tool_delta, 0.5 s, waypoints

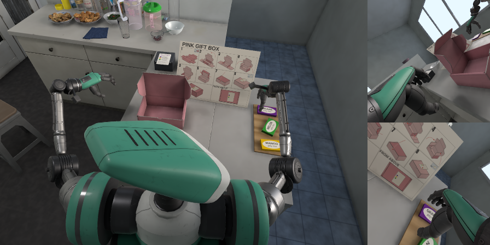R 403 769 786, 0 100 0, 18 0 98, 76, tips 15 1 124, 21 92 126, 4 92 125, -13 93 122, -27 92 108. L -351 711 803, 40 84 36, -63 54 -56, 65, tips 15 -7 124, 21 -86 126, 4 -87 125, -13 -87 122, -27 -89 109. Base. Camera 1672, 2 76 64, 100 -2 0

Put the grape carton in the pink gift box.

R443537509499500505499t500500500i500500500m500500500r500499500l500502499 L500500500500500500499m500499500r500500500l500500500 B500500500
